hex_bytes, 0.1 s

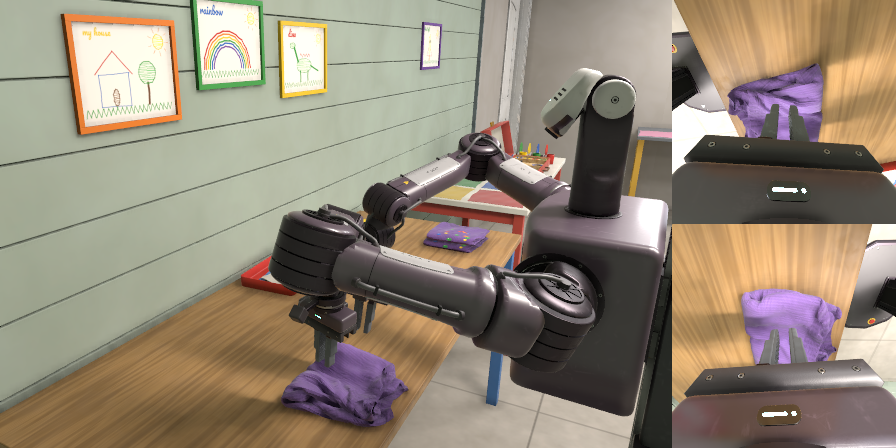R 60 580 1074, -11 99 -1, 89 9 -44, 14. L -20 579 941, -4 99 10, -75 -10 65, 14. Base. Camera 1486, 0 31 95, 100 0 0

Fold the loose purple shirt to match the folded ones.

7F083782F7F37E98208347F17BB81E8187EF7E0828800800800
